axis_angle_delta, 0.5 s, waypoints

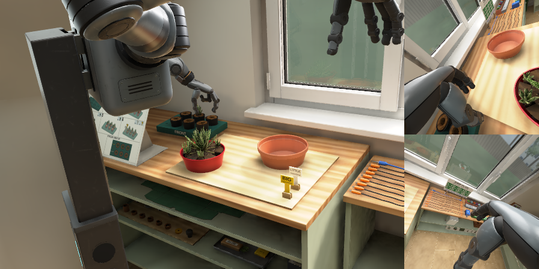R 383 -448 1361, 0 0 -100, 100 0 0, 96, tips 17 -13 122, 29 106 123, 6 107 125, -18 107 121. L 460 427 970, -5 -8 -100, -95 30 3, 54, tips 17 -11 123, 27 -82 125, 6 -82 125, -13 -40 66. Base. Camera -189 -998 1520, 37 84 -39, 89 -44 -10

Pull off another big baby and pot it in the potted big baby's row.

right position: 0.0 0.0 0.0; thumb: 0.0 0.0 0.0; index: 0.0 0.0 0.0; middle: 0.0 0.0 0.0; ring: 0.0 0.0 0.0
left position: -5.6 -6.8 -1.2; rotation: -0.82 0.27 -0.50 17.2; thumb: 0.0 0.0 0.0; index: 0.0 -0.1 0.0; middle: 0.0 0.0 0.0; ring: 0.0 0.0 0.0
base: 0.0 0.0 0.0
